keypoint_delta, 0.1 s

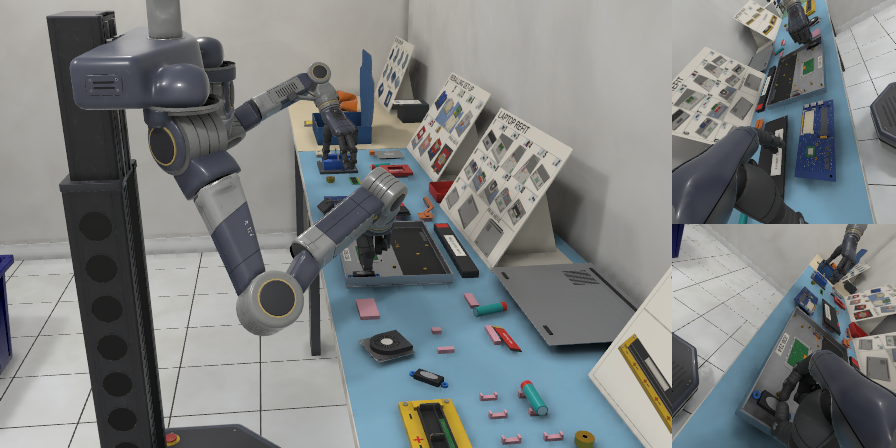R 58 589 1281, 0 100 3, -9 -3 100, 0, tips 18 35 107, 20 51 108, 6 44 74, -10 40 66, -21 39 59. L 1 506 1802, 0 100 0, -58 0 81, 96, tips 15 9 124, 23 -103 125, 7 -103 125, -10 -41 66, -22 -39 59. Base. Camera 620, 0 36 93, 100 0 0

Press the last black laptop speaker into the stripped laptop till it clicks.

R500505500t500504500i500499500m500500500r500500500l500500500 L500500500t500500500i500500500m500500500r500500500l500500500 B500500500
